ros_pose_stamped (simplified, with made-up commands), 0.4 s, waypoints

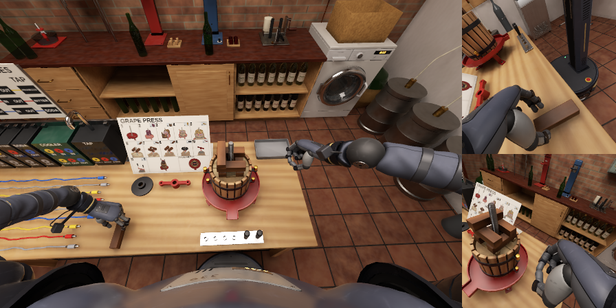R 437 -198 323, -10 38 -92, 97 26 0, 0, tips 18 39 106, 20 51 107, 6 44 68, -10 41 61, -21 40 55. L 299 482 53, -21 9 -97, -2 99 10, 42, tips 15 -18 124, 24 -75 125, 6 -76 126, -10 -40 66, -22 -39 59. Base. Head 0 55. Camera 122 0 832, 57 0 -82, 0 -100 0
right_pose: {position: {x: 0.4371, y: -0.1983, z: 0.3234}, orientation: {x: -0.595, y: -0.778, z: -0.124, w: 0.160}}
right_gripper: {position: 0.0000}
right_thumb: {thumb_x: 0.0176, thumb_y: 0.0394, thumb_z: 0.1056}
right_index: {index_x: 0.0196, index_y: 0.0511, index_z: 0.1074}
right_middle: {middle_x: 0.0062, middle_y: 0.0437, middle_z: 0.0683}
right_ring: {ring_x: -0.0097, ring_y: 0.0414, ring_z: 0.0610}
right_little: {little_x: -0.0213, little_y: 0.0404, little_z: 0.0552}
left_pose: {position: {x: 0.2987, y: 0.4819, z: 0.0530}, orientation: {x: 0.016, y: -0.993, z: -0.048, w: 0.105}}
left_gripper: {position: 0.0423}
left_thumb: {thumb_x: 0.0145, thumb_y: -0.0181, thumb_z: 0.1243}
left_index: {index_x: 0.0236, index_y: -0.0752, index_z: 0.1254}
left_middle: {middle_x: 0.0061, middle_y: -0.0756, middle_z: 0.1256}
left_ring: {ring_x: -0.0099, ring_y: -0.0399, ring_z: 0.0664}
left_little: {little_x: -0.0218, little_y: -0.0395, little_z: 0.0594}
base: {forward: 0.0000, left: 0.0000, turn_left: 0.000}
head: {pan: 0.000, tilt: 0.961}

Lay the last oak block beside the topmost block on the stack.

right_pose: {position: {x: 0.4370, y: -0.1983, z: 0.3233}, orientation: {x: -0.595, y: -0.778, z: -0.124, w: 0.160}}
right_gripper: {position: 0.0004}
right_thumb: {thumb_x: 0.0175, thumb_y: 0.0406, thumb_z: 0.1051}
right_index: {index_x: 0.0195, index_y: 0.0494, index_z: 0.1067}
right_middle: {middle_x: 0.0062, middle_y: 0.0438, middle_z: 0.0683}
right_ring: {ring_x: -0.0098, ring_y: 0.0416, ring_z: 0.0614}
right_little: {little_x: -0.0210, little_y: 0.0404, little_z: 0.0553}
left_pose: {position: {x: 0.2988, y: 0.4813, z: 0.0380}, orientation: {x: 0.016, y: -0.993, z: -0.045, w: 0.105}}
left_thumb: {thumb_x: 0.0146, thumb_y: -0.0179, thumb_z: 0.1243}
left_index: {index_x: 0.0236, index_y: -0.0753, index_z: 0.1254}
left_middle: {middle_x: 0.0061, middle_y: -0.0756, middle_z: 0.1255}
left_ring: {ring_x: -0.0099, ring_y: -0.0398, ring_z: 0.0663}
left_little: {little_x: -0.0216, little_y: -0.0395, little_z: 0.0595}
